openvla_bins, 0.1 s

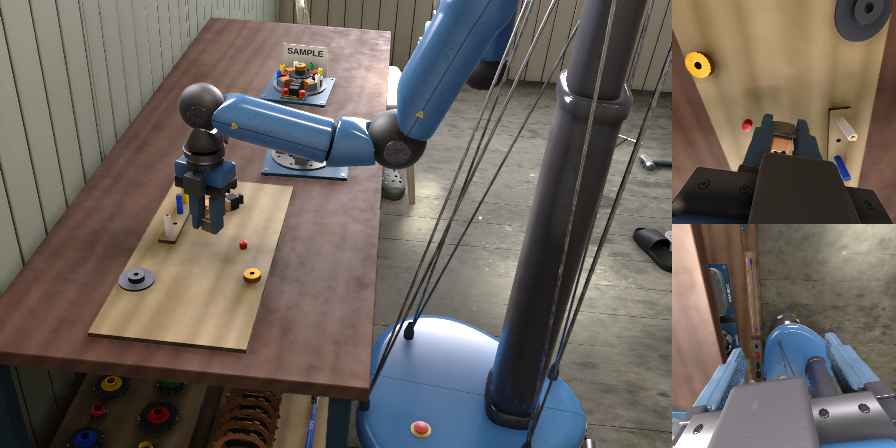R 268 -394 1845, -5 83 55, 99 -3 13, 94. L -228 -3 1277, -5 84 54, -92 -25 30, 27. Base. Camera 783, 5 -83 -55

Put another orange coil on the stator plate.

128 128 128 128 128 128 255 136 112 145 127 134 132 0 128 128 128
